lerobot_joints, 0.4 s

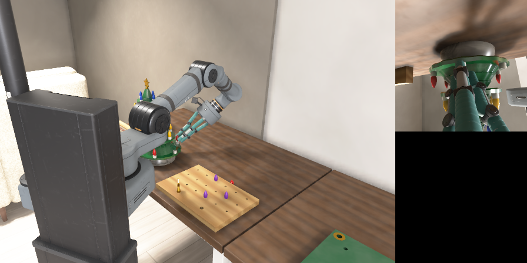R joints 15 3 63 66 -9 113 -49, 542 2 76, -41 63 -66, -40 -77 -49, 17. Torso joints 733. Base. Camera -592 -502 664, 85 32 -41, 36 -93 1
{"j1.pos": 14.6, "j2.pos": 3.3, "j3.pos": 63.1, "j4.pos": 66.0, "j5.pos": -8.7, "j6.pos": 112.9, "j7.pos": -48.5, "grip.pos": 13, "t1.pos": 732.6, "forward.pos": 0.0, "left.pos": 0.0, "turn_left.pos": 0.0}

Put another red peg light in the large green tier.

{"j1.pos": 14.5, "j2.pos": 3.4, "j3.pos": 63.3, "j4.pos": 66.1, "j5.pos": -8.4, "j6.pos": 112.4, "j7.pos": -48.4, "grip.pos": 23, "t1.pos": 732.6, "forward.pos": 0.0, "left.pos": 0.0, "turn_left.pos": 0.0}
